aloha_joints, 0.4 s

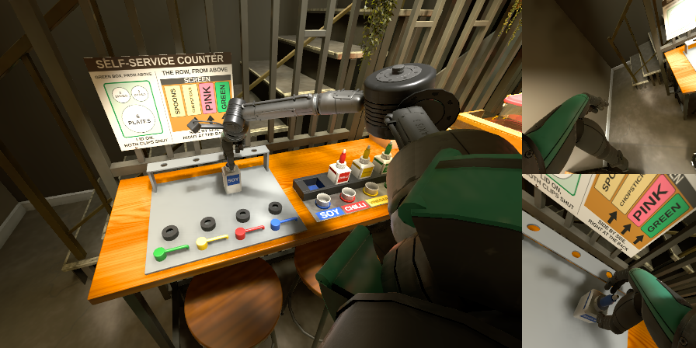R joints 108 63 -122 87 63 -55 69, 570 -427 125, 0 0 -100, 85 -53 0, 46, tips 15 16 124, 24 77 125, 6 77 125, -10 40 66, -21 39 60. L joints 22 117 24 100 117 -92 20, 326 375 537, 0 0 -100, -100 0 0, 96, tips 15 12 123, 21 -106 124, 4 -106 125, -13 -107 122, -28 -104 102. Torso joints 401. Base. Head -45 36. Camera 67 -62 525, 57 -57 -59, -71 -71 1
[0.391, 2.046, 0.427, 1.738, 2.044, -1.614, 0.340, 1.00, 0.015, 0.012, 0.123, 0.021, -0.106, 0.124, 0.004, -0.106, 0.125, -0.013, -0.107, 0.122, -0.028, -0.104, 0.102, 1.880, 1.097, -2.130, 1.521, 1.097, -0.962, 1.204, 0.48, 0.015, 0.016, 0.124, 0.024, 0.077, 0.125, 0.006, 0.077, 0.125, -0.010, 0.040, 0.066, -0.021, 0.039, 0.060, 0.401, 0.000, 0.000, 0.000, -0.785, 0.627]

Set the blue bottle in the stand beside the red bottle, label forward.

[0.392, 2.046, 0.427, 1.738, 2.044, -1.615, 0.341, 1.00, 0.015, 0.012, 0.123, 0.021, -0.106, 0.124, 0.004, -0.106, 0.125, -0.013, -0.107, 0.122, -0.028, -0.104, 0.102, 1.844, 1.089, -2.132, 1.507, 1.080, -0.930, 1.216, 0.35, 0.015, 0.022, 0.124, 0.024, 0.071, 0.125, 0.006, 0.070, 0.125, -0.010, 0.040, 0.066, -0.021, 0.039, 0.060, 0.401, 0.000, 0.000, 0.000, -0.785, 0.627]
